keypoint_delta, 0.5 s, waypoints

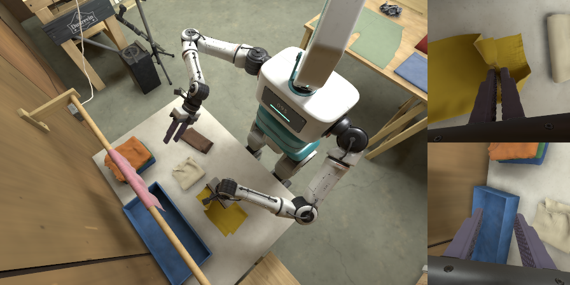R -220 862 418, -54 70 -46, 53 71 46, 50. L -42 1067 206, -25 97 6, -61 -21 76, 8. Base. Camera 1152, -3 91 42, 100 4 0

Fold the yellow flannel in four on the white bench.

R500500500500500500500500500 L522486475489492513482494520 B500500500
